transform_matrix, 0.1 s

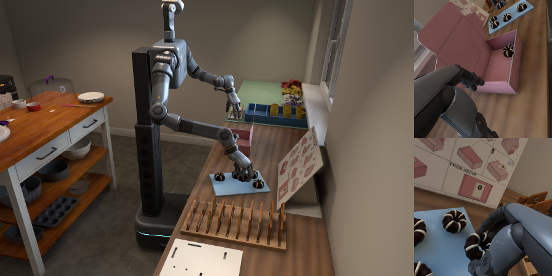R 513 -561 77, 4 5 -100, 81 -59 0, 46, tips 16 13 123, 26 76 124, 6 75 124, -13 41 60. L 437 89 143, -1 0 -100, -58 82 0, 96, tips 16 13 122, 29 -105 124, 6 -107 125, -13 -40 67. Base. Camera 449 -1839 891, -8 90 -44, 99 10 2
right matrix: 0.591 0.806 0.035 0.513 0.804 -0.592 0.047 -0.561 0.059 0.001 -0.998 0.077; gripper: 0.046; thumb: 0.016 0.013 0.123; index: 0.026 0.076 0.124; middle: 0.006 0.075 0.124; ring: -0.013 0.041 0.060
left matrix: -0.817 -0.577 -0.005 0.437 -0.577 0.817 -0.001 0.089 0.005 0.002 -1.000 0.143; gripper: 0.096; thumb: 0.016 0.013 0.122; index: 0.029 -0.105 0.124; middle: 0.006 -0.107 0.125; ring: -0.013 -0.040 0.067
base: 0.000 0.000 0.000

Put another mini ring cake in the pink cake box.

right matrix: 0.563 0.826 0.034 0.511 0.825 -0.564 0.048 -0.560 0.059 0.000 -0.998 0.092; gripper: 0.031; thumb: 0.017 0.019 0.123; index: 0.026 0.072 0.124; middle: 0.006 0.072 0.123
left thumb: 0.017 0.013 0.122; index: 0.029 -0.106 0.124; middle: 0.006 -0.108 0.125
